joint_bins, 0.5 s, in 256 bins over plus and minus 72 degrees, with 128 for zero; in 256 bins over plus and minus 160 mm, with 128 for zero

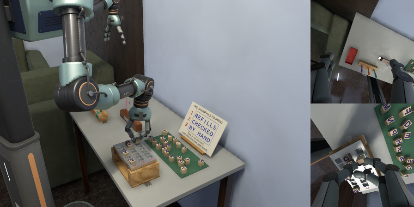R joints -27 19 110 20 -87 50, 243 -303 120, -10 5 -99, 71 -70 -11, 2, tips 0 -19 146, 12 12 145, -12 -12 128. L joints 53 0 55 0 -108 90, 657 237 375, 0 0 -100, 0 -100 0, 126, tips 0 75 145, 12 -74 147, -12 -74 147. Torso joints 922. Base. Camera -433 -934 733, 70 56 -44, 62 -78 -1

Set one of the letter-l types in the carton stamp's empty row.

129 126 122 126 132 125 1 128 128 128 128 128 128 128 128 128 128 128 128 128 128 128 255 128 128 128 128 128 128 128 128 128 128 128 128 128
